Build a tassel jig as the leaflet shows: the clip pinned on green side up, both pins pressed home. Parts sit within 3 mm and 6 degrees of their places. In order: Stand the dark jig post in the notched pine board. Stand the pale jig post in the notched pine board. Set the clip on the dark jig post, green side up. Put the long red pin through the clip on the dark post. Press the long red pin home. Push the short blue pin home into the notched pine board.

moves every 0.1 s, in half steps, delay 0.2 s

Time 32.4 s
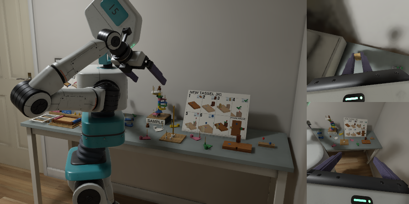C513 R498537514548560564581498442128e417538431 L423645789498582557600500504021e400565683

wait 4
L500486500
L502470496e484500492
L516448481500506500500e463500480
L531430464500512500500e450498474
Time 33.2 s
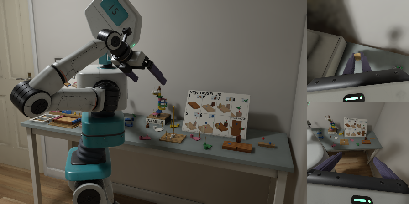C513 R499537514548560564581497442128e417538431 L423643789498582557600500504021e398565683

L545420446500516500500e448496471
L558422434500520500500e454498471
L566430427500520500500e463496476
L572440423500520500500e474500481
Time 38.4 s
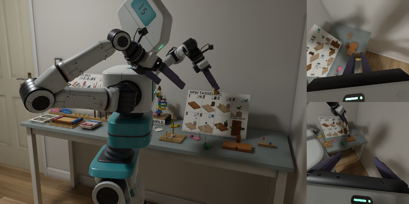C513 R518537498564560547560498420128e415538444 L584560596557582506510500400021e534522664

hold
hold
L498500499
hold
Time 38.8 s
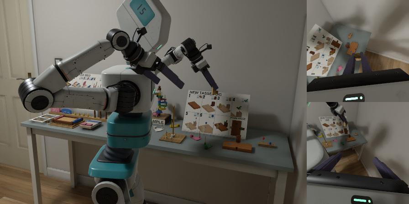C513 R517537499564560547561498421128e415538444 L583560597557582506510500401021e532523665

hold
hold
L514524504500490500500
L529550509500478500500
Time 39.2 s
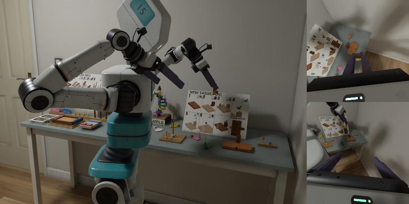C513 R517537499564560547561498421128e415538444 L583560597557582506510500401021e533523665

L544574514500468500500
L551590518500460500500
L553598519500456500500
L553600519501456498500
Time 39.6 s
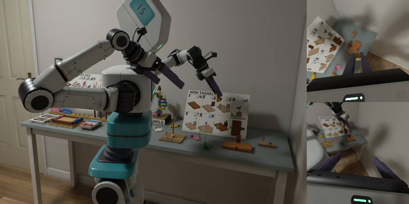C513 R517537499564560547561497421128e415538444 L590572599555582517529500404021e537526662

L553602519501456498500e540538457
L553602519499456497500e537538455
L551602518498458499500
L550602517500458500500
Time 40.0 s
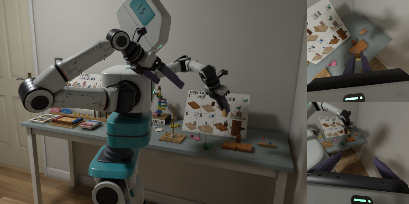C513 R517537499564560547561497420128e415538444 L602594603546582534559501419021e546534653

L550602515501458498500
L549600514499460497500
L543592512499464497500
L537582511499470497500
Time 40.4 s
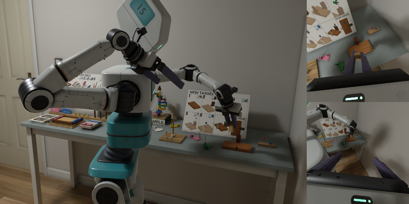C513 R517537499564560547561497420128e415538444 L613617607532582548582501443021e554545641

L529568509498478499500
L520556505498484499500
L510540502
L504526500501498498500
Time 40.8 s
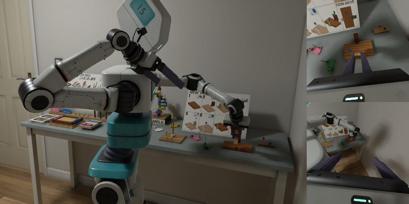C513 R517537499564560547561497420128e415538444 L620634609522582553592500461021e558557629

L502512501
hold
hold
hold
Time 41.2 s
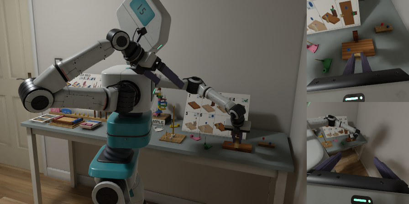C513 R517537499564560547561498421128e415538444 L621639610521582554593500463021e558561626

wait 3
L501502498
L500506496
L498508495
L498506499
L501506503
L501506503
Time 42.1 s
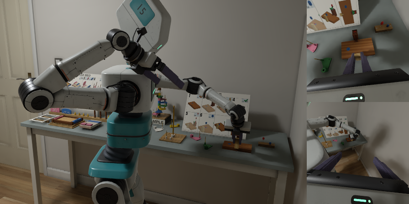C513 R517537499564560547561498421128e415538444 L621640609521582554593500463021e558561625

L501506503
L501506503
L499508502
L500512500
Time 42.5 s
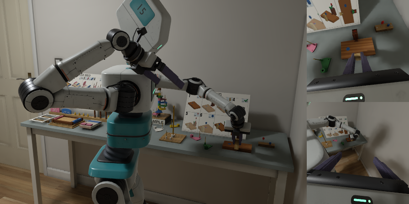C513 R517537499564560547561498421128e415538444 L621641609521582554593500463021e558562625

L500512500
L500510500
L500510500
L500508500
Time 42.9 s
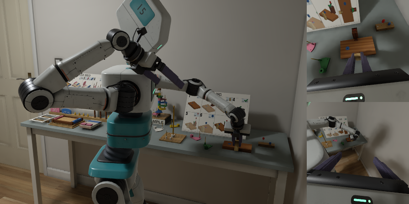C513 R517537499564560547561498421128e415538444 L621643609521582554593500463021e558563624

L500506500
hold
hold
hold
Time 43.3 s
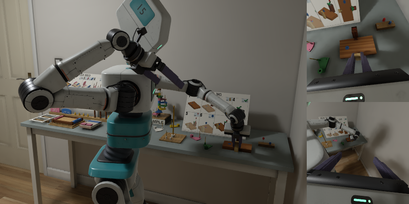C513 R517537499564560547561497421128e415538444 L621645609521582554593500463021e557564624

L500502500500500500518
hold
hold
L500500500
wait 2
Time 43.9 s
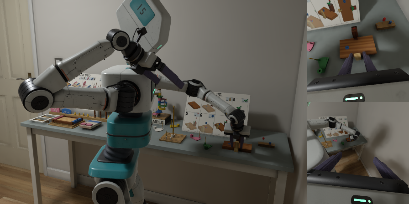C513 R517537499564560547561498421128e415538444 L621645609521582554593500463039e557564624

hold
L498478495
L497456488
L494444484
L493442486
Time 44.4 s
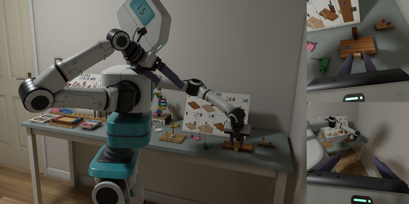C513 R517537499564560547561498421128e415538444 L621642609522582554593500463039e558563624

L496444494
L499452497
L501466498
L500480500
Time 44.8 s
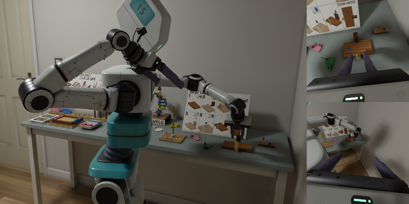C513 R517537499564560547561498421128e415538444 L620630606522582554593499463039e558557626

hold
L500498500
hold
L500500500
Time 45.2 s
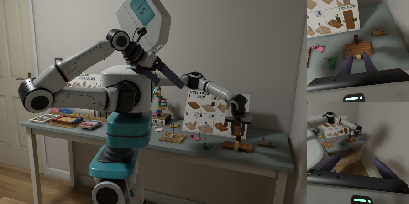C513 R517537499564560547561497421128e415538444 L620626606521582554593500463039e558554626

B499500499
B494500492
B485500479
B474501463
L497496496500500500500 B464502450
R494498499 B457502440
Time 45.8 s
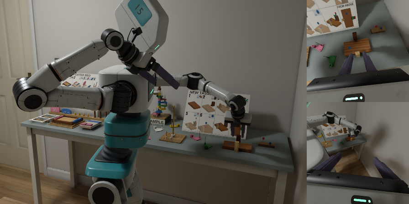C513 R511537497566560544557498418128e409538445 L618626600523582553591500459039e557554624

B453503433
R498500499 L498500499 B451503430
L500500500 B452503432
B455503437
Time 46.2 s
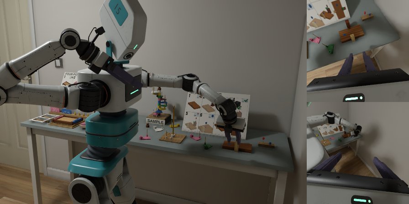C513 R480537492574560531541498409128e373538460 L604626573533582548582500443039e550554608

B461502444
B469501455
L502502501 B479501469
B490501485
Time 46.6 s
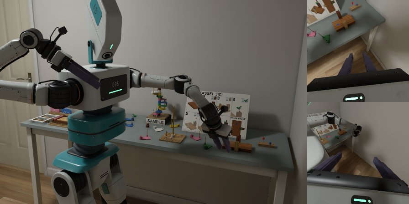C513 R448537494578560517523497403128e336538483 L586626550541582541570500429039e539554594

R506502501 L505502504 B494500499
B486500511
B471499520
R493496506 L495496502 B456499527
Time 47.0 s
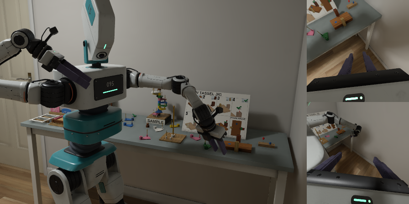C513 R442538495579560514519498402128e326538491 L582626547542582539568500426039e535554591

L496496505 B447499532
B442498536
B442498536
B446498534
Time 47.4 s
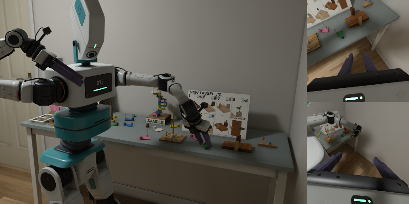C513 R431537507577560521528498404128e318538492 L565626571539582543574500432039e518554608

B454499529
B465499522
B479499513
L502502496
